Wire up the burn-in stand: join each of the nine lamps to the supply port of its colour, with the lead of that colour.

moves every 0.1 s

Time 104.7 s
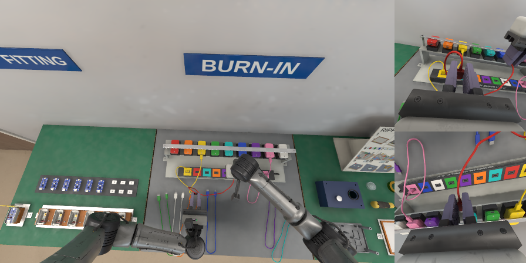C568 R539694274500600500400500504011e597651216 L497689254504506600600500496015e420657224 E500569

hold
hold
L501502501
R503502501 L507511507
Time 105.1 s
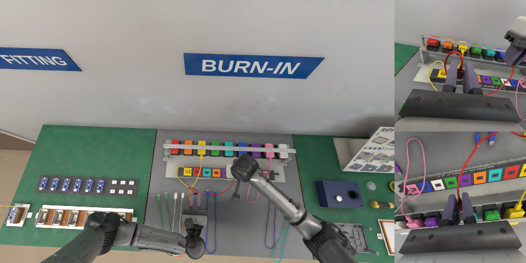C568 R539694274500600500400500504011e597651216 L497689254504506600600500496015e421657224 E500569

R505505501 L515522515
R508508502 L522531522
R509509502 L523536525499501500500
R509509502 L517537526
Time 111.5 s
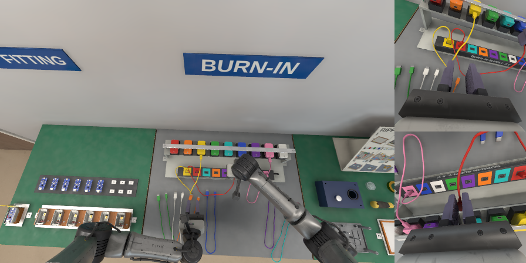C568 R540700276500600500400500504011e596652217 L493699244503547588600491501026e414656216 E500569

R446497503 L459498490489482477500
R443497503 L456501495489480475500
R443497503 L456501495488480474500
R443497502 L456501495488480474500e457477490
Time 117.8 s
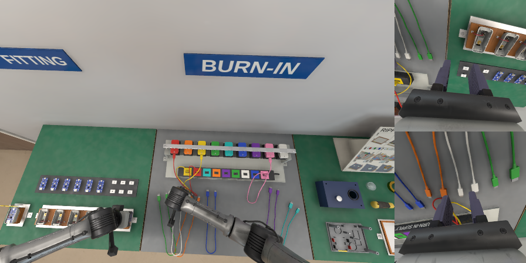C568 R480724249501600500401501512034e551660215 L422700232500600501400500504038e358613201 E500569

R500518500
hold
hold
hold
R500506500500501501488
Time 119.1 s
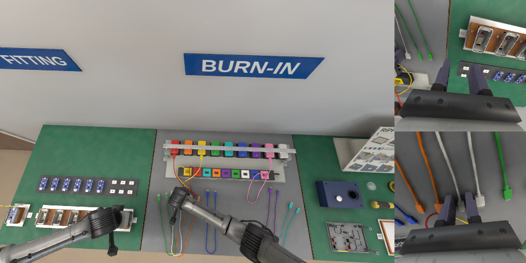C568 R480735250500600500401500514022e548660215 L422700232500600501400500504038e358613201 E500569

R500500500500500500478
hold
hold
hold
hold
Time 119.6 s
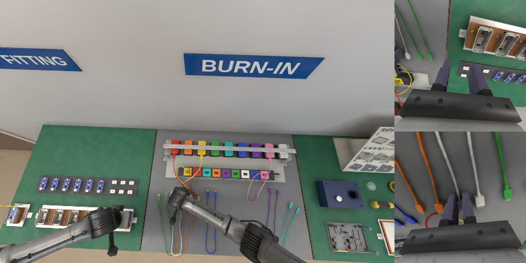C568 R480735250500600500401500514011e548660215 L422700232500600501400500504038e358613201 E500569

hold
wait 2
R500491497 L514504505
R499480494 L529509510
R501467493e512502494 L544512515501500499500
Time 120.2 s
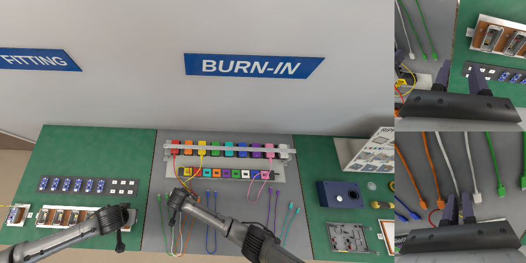C568 R480730248500600500401500514011e549660214 L430703234500600501400500504038e362619201 E500569

R503459495e514501496 L548513517502500500500
R509455500500499500500e518501498 L549514519503500500500
R520459505499498500500 L550514518503500500500
R534468512499497500500 L551514518
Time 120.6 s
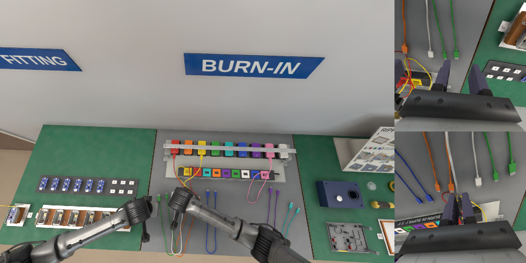C568 R485712249499600500401499512011e557660213 L450708241500600504400500504038e377637204 E500569

R544476518500496500500 L550514518502500500500
R551481522500496500500 L547515518502500500500e543529515
R551482521500496499500 L542517515502500500500e539523514
R545484519500496499500 L528523511
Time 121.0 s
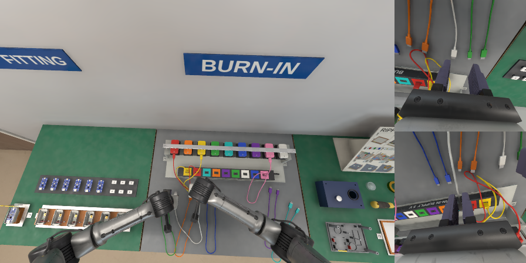C568 R505704257500600500400500507011e574659215 L468715248500600507400500504038e395649209 E500569

R537486516500497500500 L515528505
R521493509500498500500 L504529501
L500525500
R500500501 L499515499
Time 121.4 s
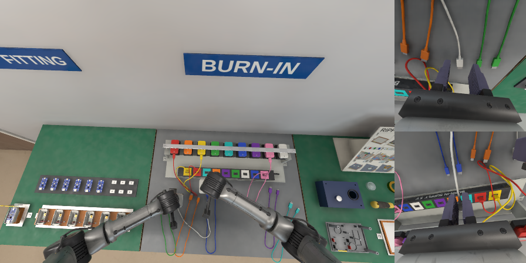C568 R513701260500600500400500504011e582657217 L471726249500600507400500504038e402653210 E500569

R499500500
hold
hold
hold
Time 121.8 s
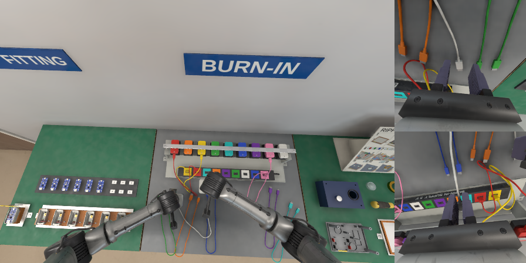C568 R512701260500600500400500504011e582657217 L471727249500600507400500504038e402653210 E500569

R500500500
hold
L500500500500500500488
L500501501500496500500
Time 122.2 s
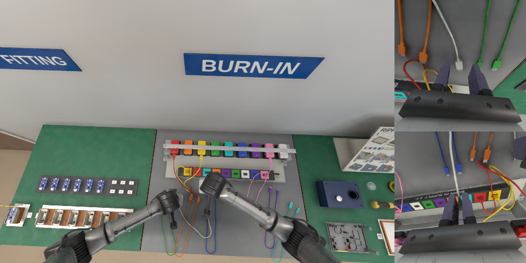C568 R512701260500600500400500504011e582657217 L471727249500600507400500504038e402653210 E500569

L501502502500490500500
L502503503500484500500
L503504503501481500500
L502507503501483500500
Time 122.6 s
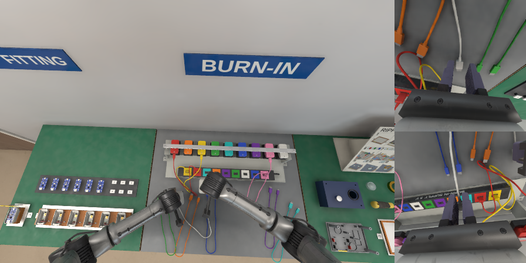C568 R513701260500600500400500504011e582657217 L471728250499600507402500481026e406654207 E500569

L501511501500488500500
L500512501500493500500e506502501
L500512501
L500510501
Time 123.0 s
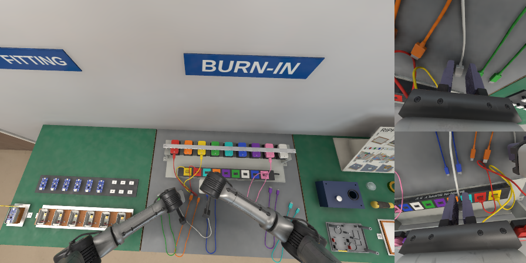C568 R512701260500600500400500504011e582657217 L471733250498600507404500473026e409655206 E500569

L501509500500500500474
L501506500
hold
hold
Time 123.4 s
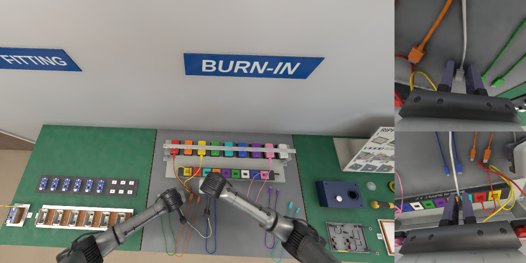C568 R512702260500600500400500504011e582657217 L472735250498600507404500473022e410656206 E500569

hold
hold
hold
hold
R500498505 L500491497501501500500
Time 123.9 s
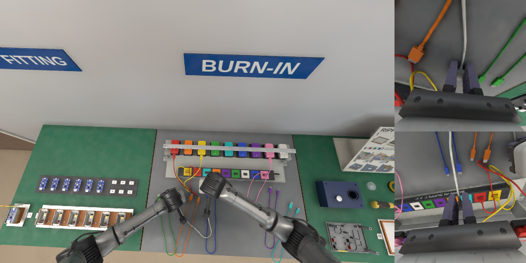C568 R512701260500600500400500504011e582657217 L472735250498600507404500473015e410656206 E500569

R500495509 L501481495502503500500
R500492514e500498513 L501470495504511501500
R501492515 L500464497507518503500
R502492517 L499460500510525505500
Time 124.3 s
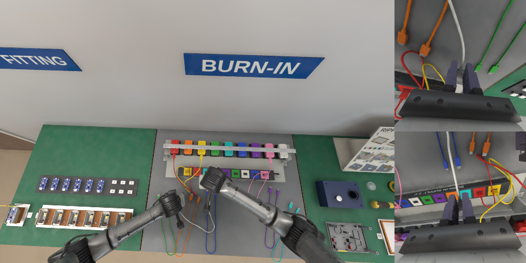C568 R513699265500600500400500504011e582656221 L472724249498599513401500486015e404654205 E500569

R501491516 L499461500511529506500
R501491516 L501466501512530508500e483492514
R503492516 L503473500512529510500e489494516
R511493514 L505478500512529512500
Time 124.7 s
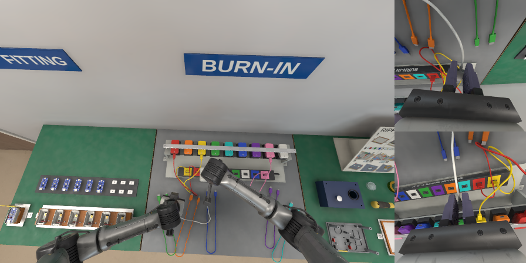C568 R513695272500600500400500504011e581655226 L472710249496595531404488526015e398650210 E500569

R521495510 L506480499511529513500
R535497505 L506481500512529513500
R544499502 L507481500512528513500
R544500501 L507481499512528513500
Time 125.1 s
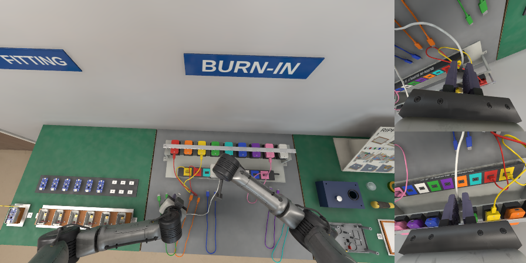C568 R526694274500600500400500504011e591652225 L474702249496588548426465558015e396649215 E500569

R537501500 L508482499512528513500
R522500500 L507484500512526516500e502499518
R508500500 L507486500511524518500
L509488501511523521500
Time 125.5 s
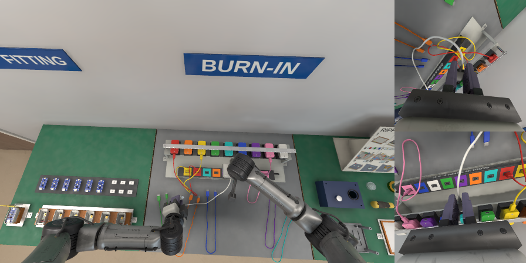C568 R536694274500600500400500504011e599649222 L478695248498578563462441571015e397649222 E500569

L509491502512521522500
L510492502513520523500
L510492501512520523500
L510491501512520523500
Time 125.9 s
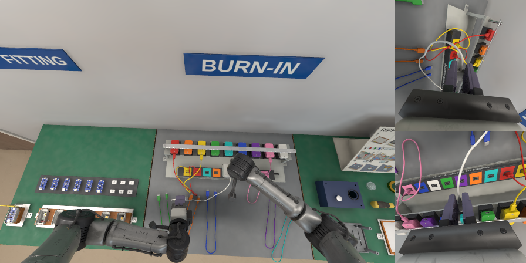C568 R536694275500600500400500504011e599649222 L482691249496565576505424565015e404650228 E500569

L510492502512520523500e511503505
L511492502512520523500e507505493
L511493501512519524500e507504493
L510495502512516526500e508505490
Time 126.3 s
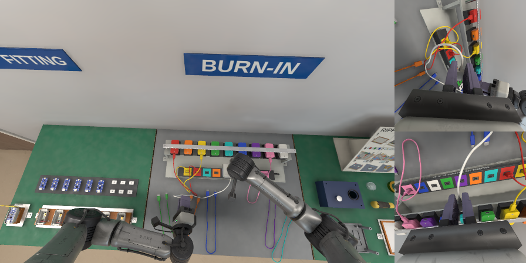C568 R536694274500600500400500504011e599649222 L486688249500550587547423544015e407652228 E500569

L508498505512513528500e509507486
L506501504512510529500e509508482
L506501504513509529500e510507485
L507501505513509529500e510505486
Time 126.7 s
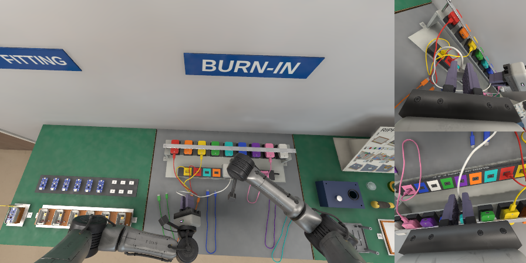C568 R536694274500600500400500504011e599649222 L489688251498533594579443522015e411655222 E500569

L508502506513509530500e510504494
L507501505513509530500
L507501505512509529500
L507501505511508525500
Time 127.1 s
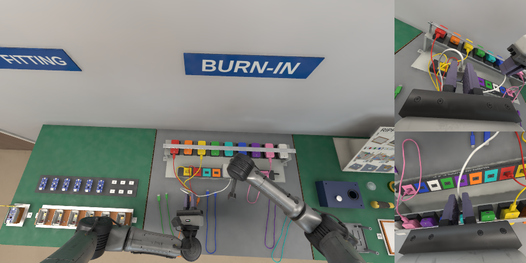C568 R536694275500600500400500504011e599649222 L492688254500515599598479503015e415656222 E500569

L506501503509507521500
L504501502505504513500e502500500
hold
hold
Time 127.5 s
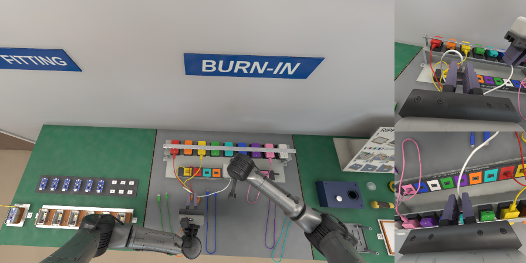C568 R536694275500600500400500504011e599649222 L494689254504507600600499496015e417656223 E500569

hold
B500499500
B500493500
B499482500
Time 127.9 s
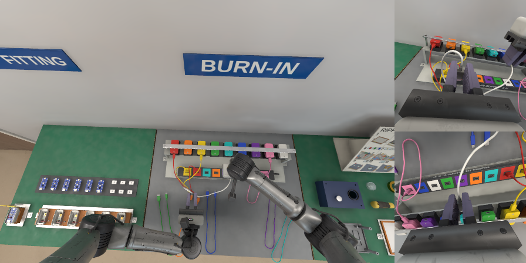C568 R536694274500600500400500504011e598649222 L493689254504507600600499496015e416656223 E500569

L502500500501500500500 B499468500
B498456500
B497446500
B497439500
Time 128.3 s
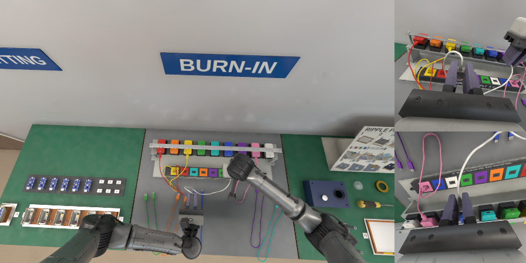C568 R536694274500600500400500504011e596649222 L493689254504506600600499496015e414656223 E500569

B498434501
B498433501
B497434500
B497438500
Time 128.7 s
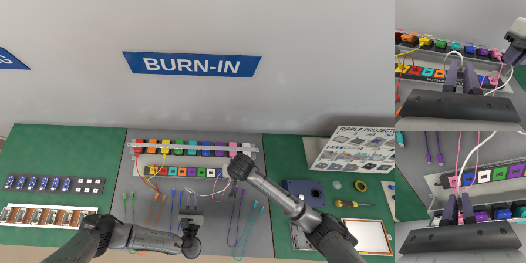C568 R536694275500600500400500504011e595649222 L494689254504506600600499496015e414656223 E500569

B497445500
B498455500
B499467500
B499480500
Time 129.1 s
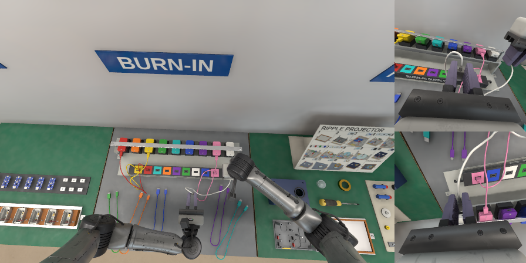C568 R536694275500600500400500504011e598649222 L494689254504506600600499496015e416656223 E500569

hold
hold
hold
hold
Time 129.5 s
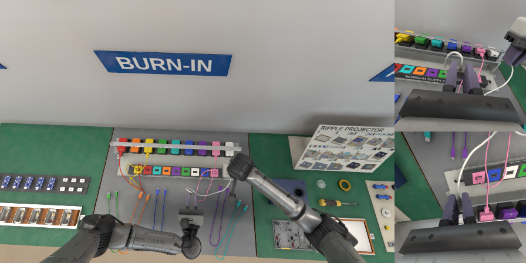C568 R536694275500600500400500504011e599649222 L493689255504506600600499496015e417656223 E500569

hold
hold
hold
hold
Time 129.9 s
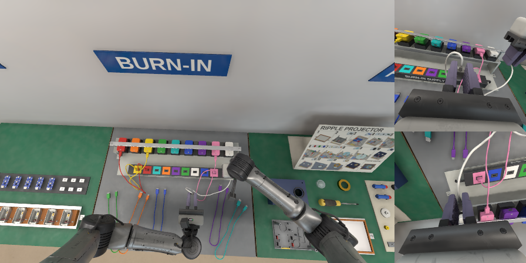C568 R536694275500600500400500504011e599649222 L494689254504506600600499496015e417656223 E500569

hold
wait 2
R498503501 L498512509
R496507501 L496525518
R495510502 L495535526499500501500
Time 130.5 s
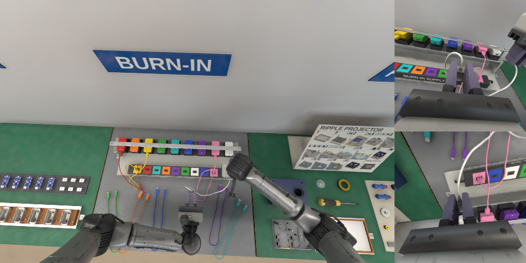C568 R535695275500600500400500504011e598650222 L493694258504506600600499496015e418656223 E500569

R494511502 L496539529
R495511502 L498538529
R495509502 L499534528
R498505501 L500527528
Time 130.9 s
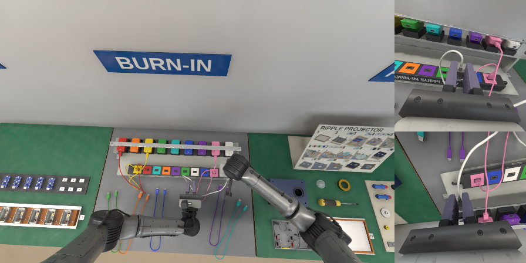C568 R533700276500600500400500504011e595651223 L492709270504506600600500496015e424657226 E500569

R499502500 L501521529e516499514
L503512529
L506505526499500500500
L509502515
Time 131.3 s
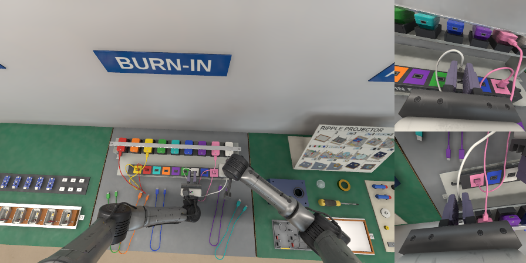C568 R533700276500600500400500504011e595651223 L493714281504507600600500496015e430657231 E500569

L510502503
L507501497
hold
L500500500
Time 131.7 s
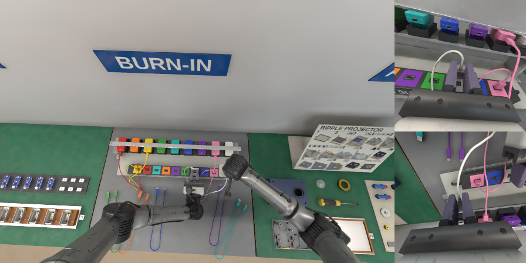C568 R533700276500600500400500504011e595651223 L496715282504508600600500496015e433657232 E500569

hold
hold
L500502500500501500500
L500504500
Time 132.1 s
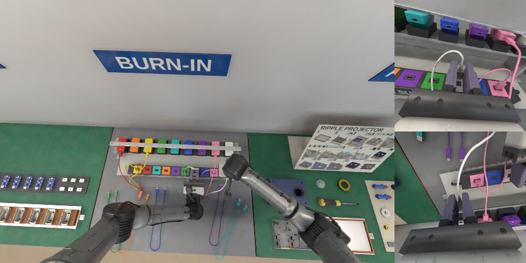C568 R533700276500600500400500504011e595651223 L496715282504508600600500496015e433657232 E500569

L500506500
L500506500
L500505500
L499505500
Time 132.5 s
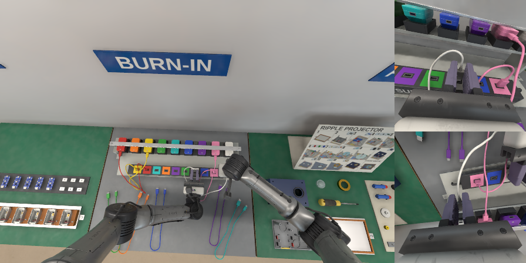C568 R533700276500600500400500504011e595651223 L496717282505508600600500495015e435657231 E500569

L500505500
L500505501
hold
hold
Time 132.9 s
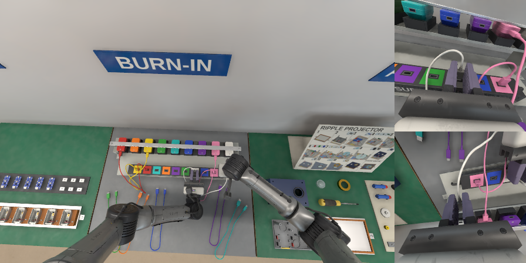C568 R533700276500600500400500504011e595651223 L496719282505507600600500495015e436657231 E500569

hold
L500505501
L500507501
L500508501
L500507501
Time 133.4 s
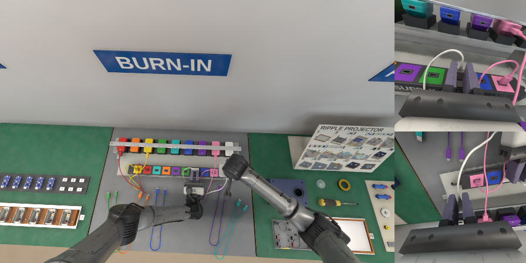C568 R533700276500600500400500504011e595651223 L496720282505506600600500495015e438657230 E500569

L500508501
hold
hold
hold
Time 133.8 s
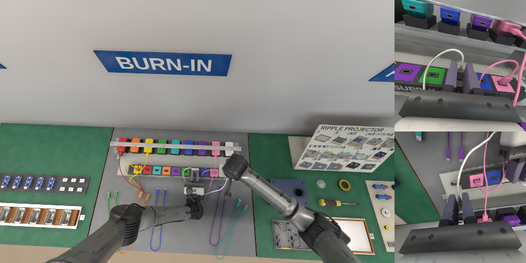C568 R533700276500600500400500504011e595651223 L496720282504505600600500496015e439658230 E500569

L500505501
L500503501
L500501501
L500500501
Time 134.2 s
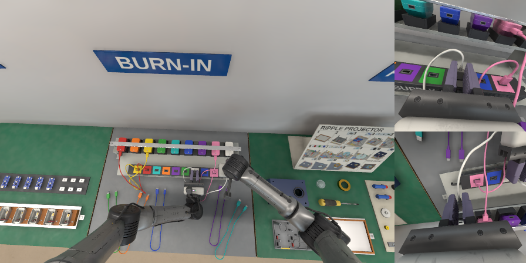C568 R533700276500600500400500504011e595651223 L496720282505507600600500495015e438657230 E500569

hold
hold
L500500500500500500511
L500501500
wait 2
